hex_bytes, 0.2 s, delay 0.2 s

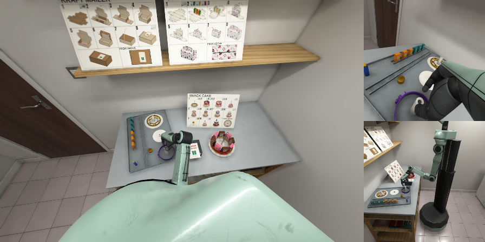R -116 785 390, -21 97 -14, -54 0 84, 20, tips 20 29 149, 20 84 150, 8 52 90, -14 49 80. Base. Head -43 52. Camera 1702, 0 79 62, 100 0 0

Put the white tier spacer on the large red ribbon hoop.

7B87FB8F47EE81A81BD2D800800800800800800800800800800800800800800800800800
